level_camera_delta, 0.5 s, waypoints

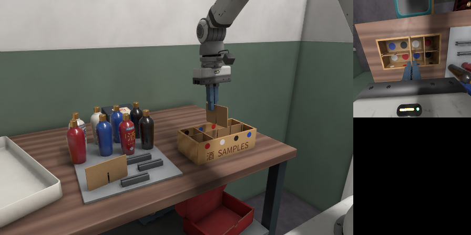R 111 223 732, 5 99 -9, -87 0 -49, 2. Base. Camera 363, 0 33 94, 100 0 0

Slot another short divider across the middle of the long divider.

R505507506500500500498 B500500500
